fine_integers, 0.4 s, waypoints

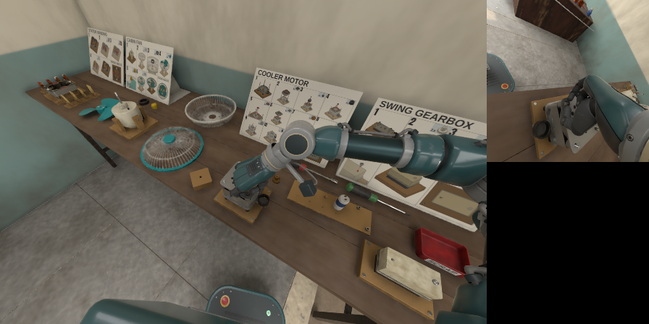R 376 52 117, 11 6 -99, -46 89 0, 6, tips 17 32 105, 18 62 108, 7 45 62, -10 43 56, -22 42 51. Base. Camera 129 13 554, 63 13 -76, 20 -98 0
37604,5155,11712,-7200,29282,436,620,1665,3248,10472,1783,6211,10766,664,4526,6241,-1009,4331,5576,-2197,4172,5092,0,0,0

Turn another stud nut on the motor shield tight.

37386,5397,11702,-19277,23262,-446,722,1780,3146,10595,1785,6293,10764,664,4423,7252,-996,4000,6413,-2190,4054,5657,11,-13,0
